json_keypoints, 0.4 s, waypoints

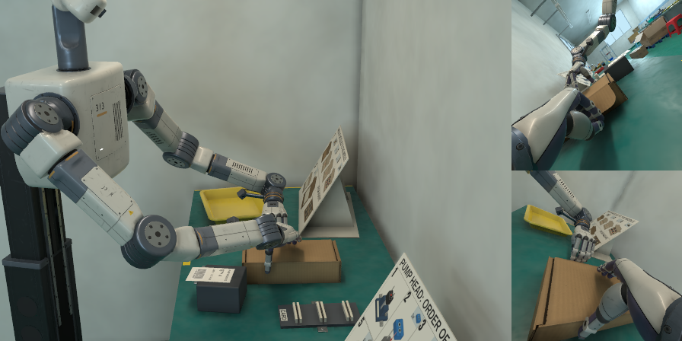R 495 210 71, -9 39 -92, 22 91 36, 96, tips 13 -18 121, 21 106 124, 4 105 125, -13 107 122, -28 104 102. L 439 350 34, 12 -51 -85, -19 83 -52, 0, tips 15 -41 123, 21 -51 125, 4 -46 123, -13 -51 121, -27 -53 110. Base. Camera 860 -1379 846, -24 92 -31, 97 25 -2
{"right": {"points": [506.6, 163.3, 180.6, 482.3, 157.4, 49.7, 508.3, 262.4, 91.5], "thumb": [12.7, -18.1, 120.6], "index": [21.0, 106.0, 124.1], "middle": [4.2, 105.4, 125.2], "ring": [-12.5, 106.7, 121.6], "little": [-28.1, 104.4, 102.2]}, "left": {"points": [424.5, 410.2, 136.1, 436.7, 357.9, 28.3, 440.6, 341.2, 38.7], "thumb": [15.1, -41.3, 123.4], "index": [20.8, -51.3, 125.1], "middle": [4.0, -46.0, 123.0], "ring": [-12.6, -50.6, 121.3], "little": [-27.2, -53.0, 109.5]}, "base": [0.0, 0.0, 0.000]}

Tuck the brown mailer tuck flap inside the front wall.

{"right": {"points": [512.4, 137.8, 177.6, 481.9, 159.1, 49.6, 510.0, 253.1, 111.0], "thumb": [17.4, -6.5, 124.6], "index": [21.1, 105.6, 124.3], "middle": [4.2, 105.9, 125.2], "ring": [-12.6, 106.7, 121.6]}, "left": {"points": [427.4, 404.4, 141.7, 443.0, 333.5, 45.7, 446.3, 318.9, 59.1], "thumb": [14.7, -43.6, 122.7], "index": [20.6, -50.4, 124.4], "middle": [4.3, -49.7, 125.2], "ring": [-12.6, -51.9, 121.5]}}
